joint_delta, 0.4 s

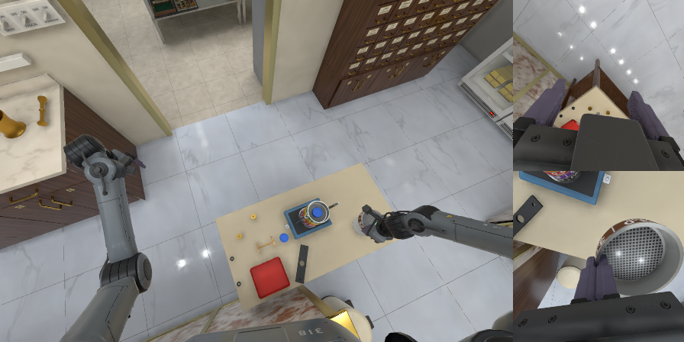R joints 58 78 -121 101 -29 -16 -118, 228 -479 277, 0 -1 -100, 69 -72 1, 5. L joints 20 14 9 87 27 -111 16, 508 431 456, 0 0 -100, 81 -58 0, 94. Torso joints 771. Base. Camera 216 -6 1138, 36 -4 -93, -11 -99 0

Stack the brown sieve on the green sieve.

R492404530611426365565495
